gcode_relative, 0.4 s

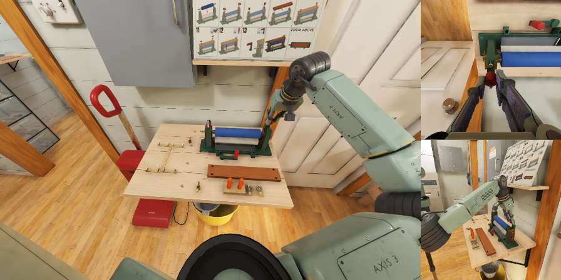R 787 -36 197, 39 12 -91, -29 96 0, 21. Base. Head 21 43. Camera 233 30 539, 68 26 -69, 36 -93 0

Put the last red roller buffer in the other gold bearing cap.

G91 G1 X0.8 Y-0.5 Z-10.8 A0.0 B0.0 C0.0 S14.0
